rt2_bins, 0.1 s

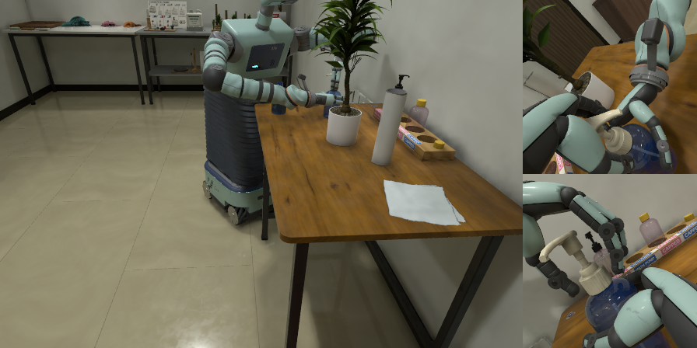R 580 42 804, -32 92 -21, 94 33 0, 49, tips 13 8 104, 18 70 105, 3 70 105. L 587 25 856, 0 0 -100, -68 73 0, 40, tips 13 -13 104, 20 -66 105, 5 -66 105. Base. Camera 1445 -951 1180, -70 52 -49, 58 81 2

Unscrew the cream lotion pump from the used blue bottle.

0 128 128 128 128 128 128 103 128 126 128 128 129 128 128 127 128 127 128 127 139 108 116 129 128 128 128 128 128 128 128 128 128 128 128 128
